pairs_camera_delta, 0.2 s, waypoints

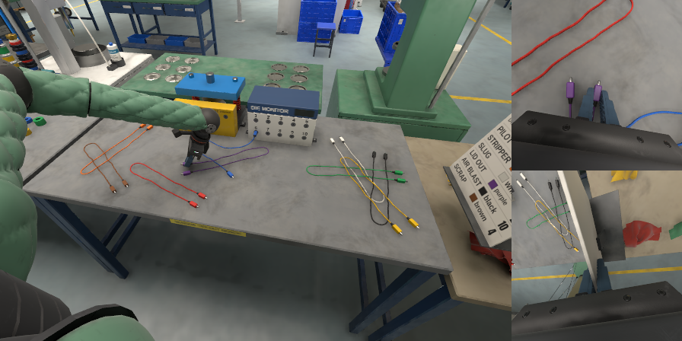R 687 -101 505, -20 66 72, 96 28 0, 4. L -268 -33 949, -48 66 57, -12 -70 71, 12. Base. Head 19 45. Camera 668, 0 -71 -71

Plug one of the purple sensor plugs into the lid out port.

R: position x=+0 y=-2 z=-2 rotation rx=+0.1 ry=-0.3 rz=+0.3 grip=-4 | L: position x=-2 y=-27 z=-6 rotation rx=-0.3 ry=+10.7 rz=+6.8 grip=-6 | base forward=+0 left=+0 turn_left=+0.0
